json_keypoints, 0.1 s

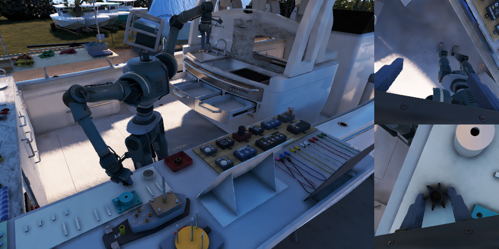R 133 -514 29, 3 40 -91, 100 -7 0, 40. L 312 276 536, 0 0 -100, 0 -100 0, 110. Base. Camera 689 -1257 865, -27 82 -51, 95 31 0
{"right": {"points": [129.0, -562.8, 138.3, 103.0, -512.1, 28.5, 162.9, -516.5, 28.6]}, "left": {"points": [311.9, 276.0, 655.6, 311.8, 210.9, 535.6, 311.9, 340.9, 535.5]}, "base": [0.0, 0.0, 0.000]}

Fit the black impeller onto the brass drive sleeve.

{"right": {"points": [129.1, -562.8, 142.3, 103.5, -512.2, 32.5, 162.4, -516.5, 32.6]}, "base": [-0.2, -0.1, 0.000]}
